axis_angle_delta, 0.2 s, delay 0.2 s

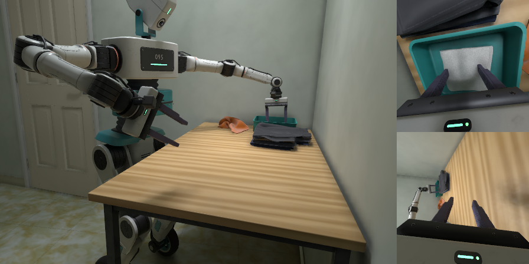R 500 -280 946, 10 86 -51, -6 -50 -86, 58. L 447 697 816, 8 3 -100, -94 -33 -9, 91. Base. Camera 997 -857 1120, -58 79 -22, 80 59 2

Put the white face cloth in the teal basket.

right position: 0.0 0.0 0.0
left position: 0.0 0.0 0.3; rotation: 0.10 -0.99 0.12 0.1; gripper: 9.1
base: 0.0 0.0 0.0
